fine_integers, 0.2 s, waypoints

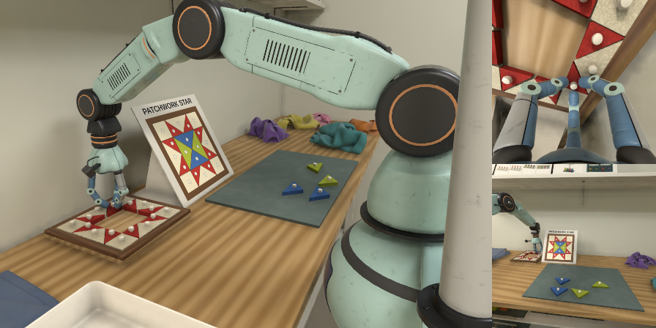R 658 -15 39, 0 -1 -100, 99 -14 0, 19, tips 0 -18 146, 15 8 147, -15 8 146. Base. Camera -2 550 419, 42 -85 -33, -90 -45 1
65754,-1485,3909,23671,20573,-51,1900,0,-1835,14614,1495,848,14651,-1479,831,14633,0,0,0

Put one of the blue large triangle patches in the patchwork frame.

65816,-1454,3956,23665,20600,-22,2326,0,-1895,14613,1724,993,14657,-1733,970,14643,-3,57,0
